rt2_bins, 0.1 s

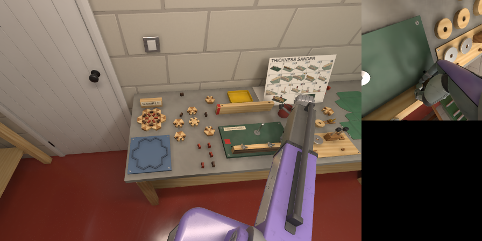R 635 -171 47, -74 33 -59, 29 -64 -71, 3, tips 15 33 122, 16 65 123, 6 36 87, -8 32 78, -18 33 70. Base. Camera 27 195 831, 57 20 -80, 33 -94 0

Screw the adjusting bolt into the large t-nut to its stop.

0 128 128 127 127 128 128 255 128 131 127 128 124 127 128 127 127 128 128 127 128 128 127 128 128 128
